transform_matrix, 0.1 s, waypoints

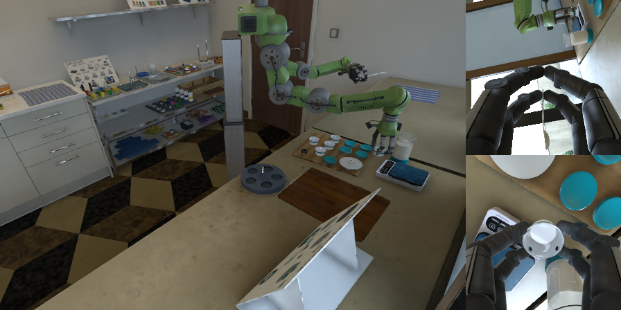R 555 -383 84, -1 1 -100, 10 99 1, 32, tips 19 -24 146, 18 24 146, -18 24 146, -18 -24 146. L 619 97 271, 7 -100 -5, 21 6 -98, 0, tips 18 7 146, 18 -6 146, -18 -7 146, -18 7 146. Base. Camera -72 -1450 759, -4 84 -54, 100 2 -5
right matrix: -0.995 0.104 -0.011 0.555 0.104 0.995 0.013 -0.383 0.012 0.012 -1.000 0.084; gripper: 0.032; thumb: 0.019 -0.024 0.146; index: 0.018 0.024 0.146; middle: -0.018 0.024 0.146; ring: -0.018 -0.024 0.146
left matrix: -0.975 0.212 0.073 0.619 -0.062 0.061 -0.996 0.097 -0.216 -0.975 -0.046 0.271; gripper: 0.000; thumb: 0.018 0.007 0.146; index: 0.018 -0.006 0.146; middle: -0.018 -0.007 0.146; ring: -0.018 0.007 0.146
base: 0.000 0.000 0.000

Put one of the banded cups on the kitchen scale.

right matrix: -0.981 0.195 0.001 0.604 0.195 0.981 0.003 -0.442 -0.001 0.003 -1.000 0.085; gripper: 0.018; thumb: 0.019 -0.018 0.145; index: 0.018 0.017 0.144; middle: -0.018 0.017 0.144; ring: -0.018 -0.016 0.144
left matrix: -0.974 0.211 0.081 0.618 -0.069 0.064 -0.996 0.097 -0.216 -0.975 -0.048 0.271; gripper: 0.001; thumb: 0.018 0.006 0.145; index: 0.018 -0.004 0.144; middle: -0.018 -0.003 0.144; ring: -0.018 0.003 0.144
